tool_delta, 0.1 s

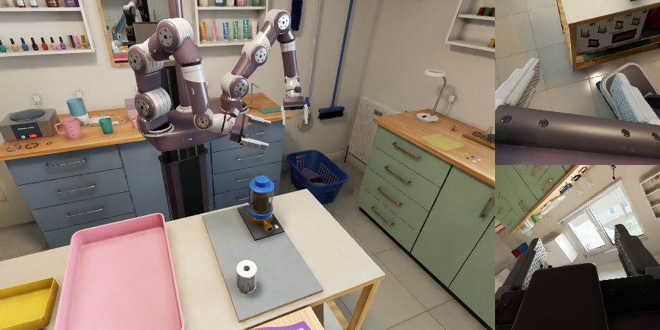R 71 444 901, 97 26 -1, 11 -40 91, 94. L 235 544 1237, 5 77 -64, -99 10 4, 94. Base. Camera 1654, 1 54 84, 100 -1 0

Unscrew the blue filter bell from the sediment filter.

R504461515519509531500 L500500500 B500500500
